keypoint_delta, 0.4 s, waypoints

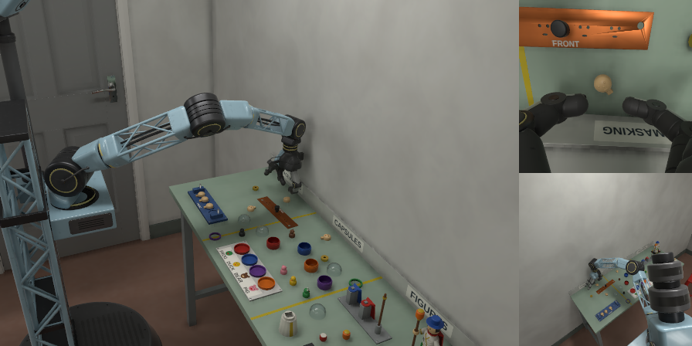R 138 1074 1867, -2 100 2, -47 -3 88, 40, tips 0 -33 158, 30 124 157, 0 30 160, -30 122 159. Base. Camera 1138, 1 47 88, 100 -2 0

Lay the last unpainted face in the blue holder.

R495560499509499508516499502t500501500i500499500m500500500r500503497 B500500500
